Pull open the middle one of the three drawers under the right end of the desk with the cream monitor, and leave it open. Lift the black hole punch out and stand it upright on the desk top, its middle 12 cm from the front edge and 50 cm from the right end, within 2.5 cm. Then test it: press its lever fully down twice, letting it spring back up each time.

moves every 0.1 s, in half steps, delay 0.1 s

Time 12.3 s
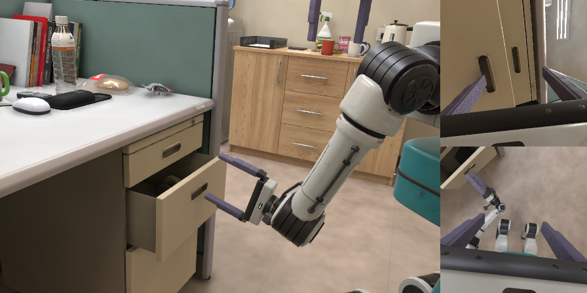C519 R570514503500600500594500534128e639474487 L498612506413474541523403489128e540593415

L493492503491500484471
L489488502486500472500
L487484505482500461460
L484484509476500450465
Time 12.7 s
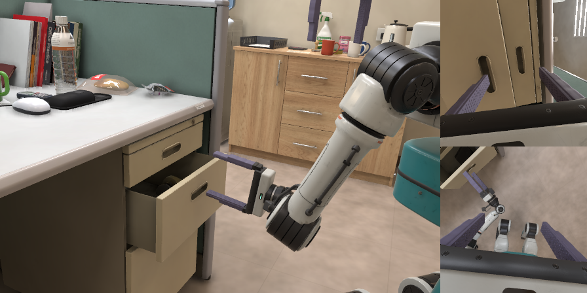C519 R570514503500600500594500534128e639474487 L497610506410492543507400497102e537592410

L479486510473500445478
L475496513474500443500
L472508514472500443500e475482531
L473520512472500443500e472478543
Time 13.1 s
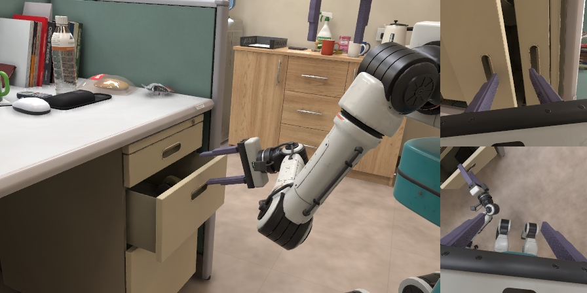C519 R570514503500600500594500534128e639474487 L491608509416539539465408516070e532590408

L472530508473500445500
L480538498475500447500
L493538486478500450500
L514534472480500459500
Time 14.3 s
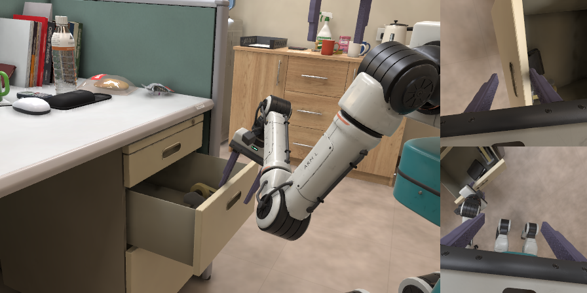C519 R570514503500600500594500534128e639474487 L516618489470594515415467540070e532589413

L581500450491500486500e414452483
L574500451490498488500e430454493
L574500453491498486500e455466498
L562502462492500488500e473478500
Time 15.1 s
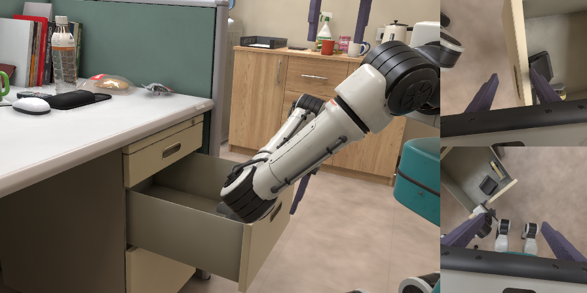C519 R570514503500600500594500534128e639474487 L541617474483598508411482542070e515579410

L500504500
L498494502e488488508
L495480505e474472517
L486460515498498500500e462452533
L478450524494496499505e459438548
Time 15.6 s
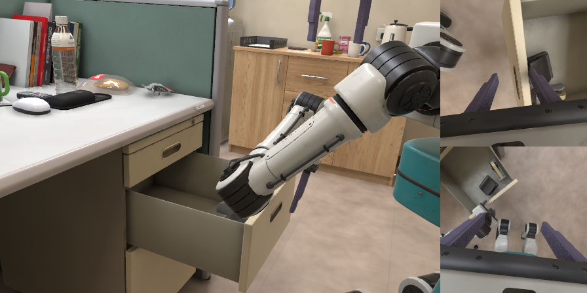C519 R570514503500600500594500534128e639474487 L541615475484598508411482543070e512576411

L467452538488492497500e464432560
L458458552484490499511e475430568
L449470567480488498500e490434576
L445484574476484497518e505442581
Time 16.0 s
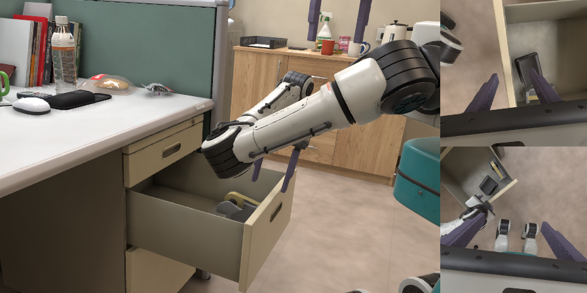C519 R570514503500600500594500534128e639474487 L534605482484599498409486539070e504561424

L445492574474484496500e518446586
L449500573476486499511e526442586
L460516563480488500500e534448579
L470532551482488500513e543462567
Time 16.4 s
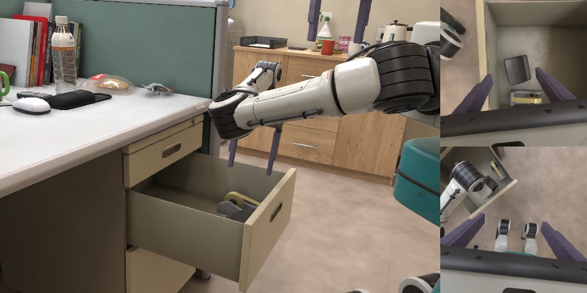C519 R570514503500600500594500534128e639474487 L522603498489597477405496530099e507548443

L486554536487492501500e546488551
L497570522494494501510
L506578510496498501500
L509580504498500502504
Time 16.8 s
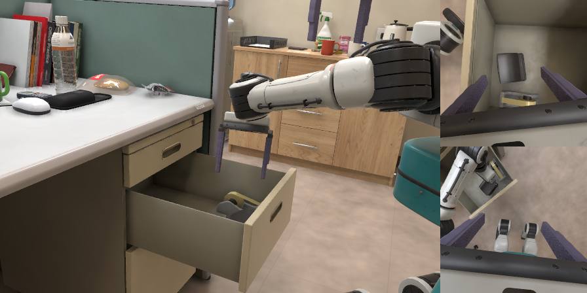C519 R570514503500600500594500534128e639474487 L518613506492593465403500522122e517544456

L510570500
L507558497
L505540497
L504526499
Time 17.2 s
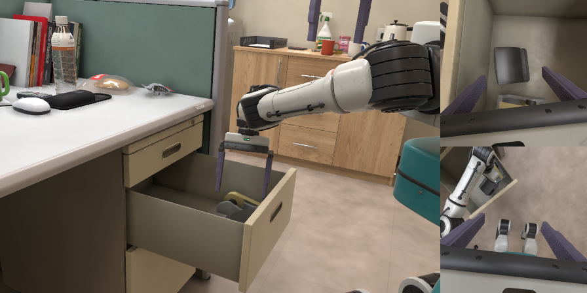C519 R570514503500600500594500534128e639474487 L519628507492593463402500522126e524550458

hold
L502504500
hold
hold
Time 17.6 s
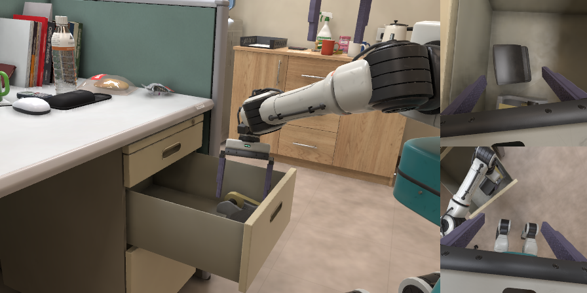C519 R570514503500600500594500534128e639474487 L520632507492593464403500522126e525552458

L499510496
L498522489500502500500
L498540483500504500500
L497556477500504500500
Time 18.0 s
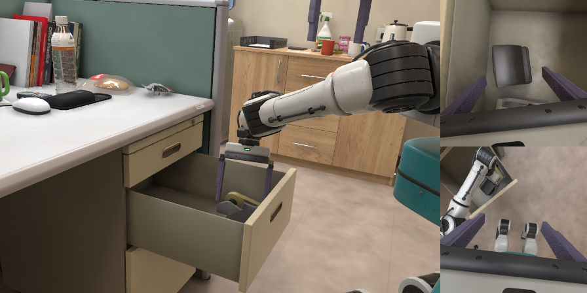C519 R570514503500600500594500534128e639474487 L520635505491593464403500523126e525553457

L496564472
L493564474500502500500
L494554480
L497542485
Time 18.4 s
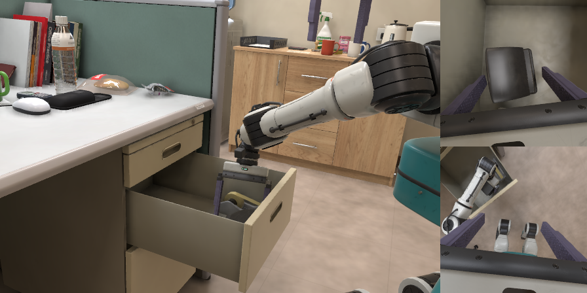C519 R570514503500600500594500534128e639474487 L519649499491593463403500525126e525559454

L498528489
L497516493
hold
hold
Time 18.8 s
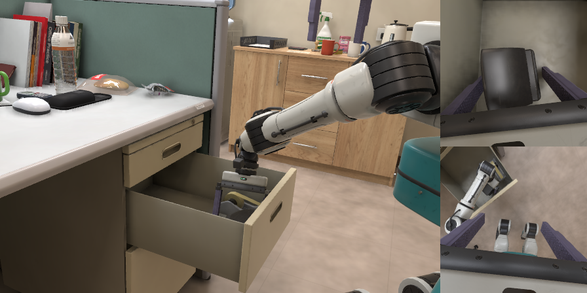C519 R570514503500600500594500534128e639474487 L518654497491593464403500525126e527562453

L500500500500500500460
L500500500500500500460
L500500500500500500460
hold
L500500500500500500460
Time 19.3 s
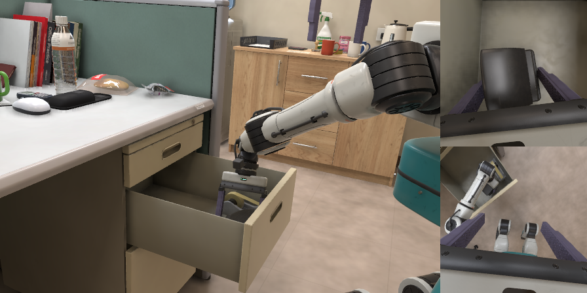C519 R570514503500600500594500534128e639474487 L518654497491593464403500525105e527562453

L500500500500500500490
L500500500500500500490
L500500500500500500490
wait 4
L500494500
L500486500
L500466502
L500448502e467478491
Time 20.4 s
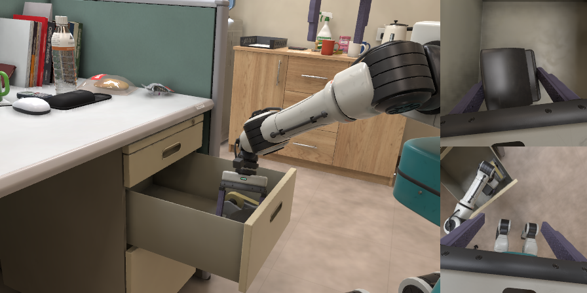C519 R570514503500600500594500534128e639474487 L518653497490593464403500526104e526562452

L500426502e461470489
L500408500e460466487
L502392500e461460489
L500384500e465458490
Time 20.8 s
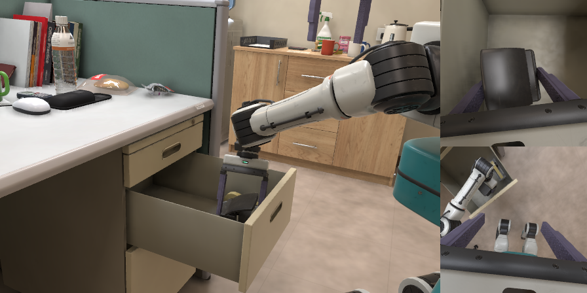C519 R570514503500600500594500534128e639474487 L518638497490593464403500526104e517556449

L494380499498502500500e468450495
L487382495498506500500e464428496
L476388489498512500500e459412491
L463394482498520500500e459410481
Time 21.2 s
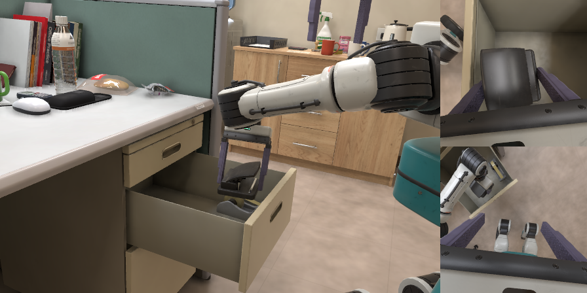C519 R570514503500600500594500534128e639474487 L517613497489593465404500528104e509544447

L446402474498528500500e458406466
L433408469500536500500e460402458
L424412465500540500500e465408445
L418416464498544500500e468436440
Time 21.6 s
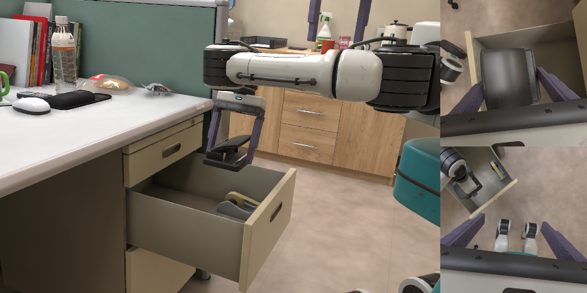C519 R570514503500600500594500534128e639474488 L506591491482593468412499548104e500523440

L416418461498544500500e470458430
L416418463500544500500
L414424465500546500500
L411432466500546502500
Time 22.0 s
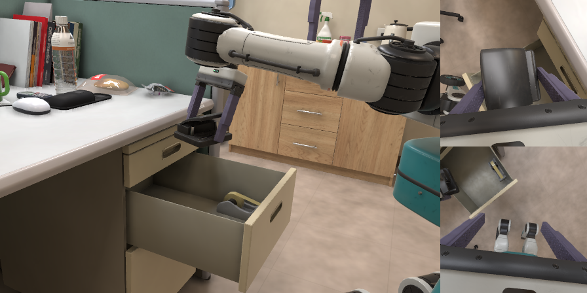C519 R570514503500600500594500534128e639474487 L487573483473593476433500574104e493512425

L404444469500546502500
L397458475500548502500
L392474480500550502500
L387486483500552502500e494502452
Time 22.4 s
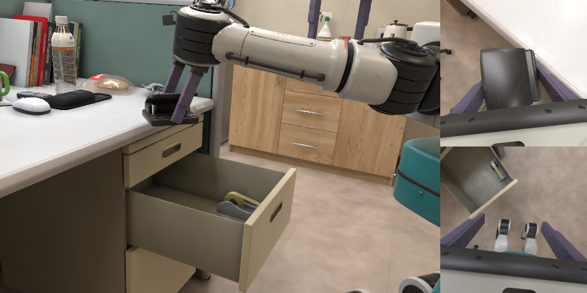C519 R570514503500600500594500534128e639474487 L466561476466593487464500593104e490511410

L384494487500550502500
L386498489502548502500
L392502491502542502500
L401506493502534502500
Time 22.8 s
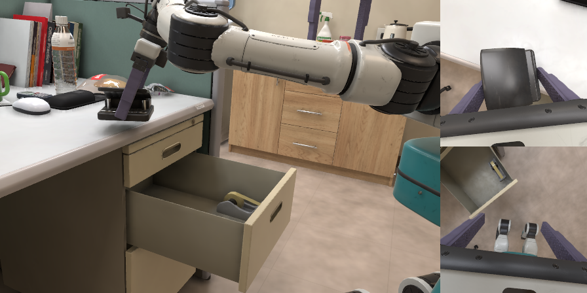C519 R570514503500600500594500534128e639474487 L441560472463593500502500600104e489512402

L414510500502524502500
L428514503502516502500
L446514504
L460512506
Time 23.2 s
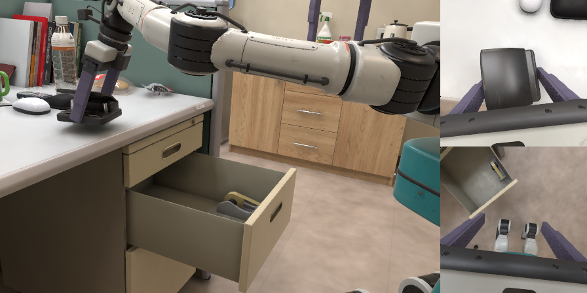C519 R570514503500600500594500534128e639474487 L422563470465593508521500598104e489513405

L474510507
L483506504
L493500505500500502500
hold
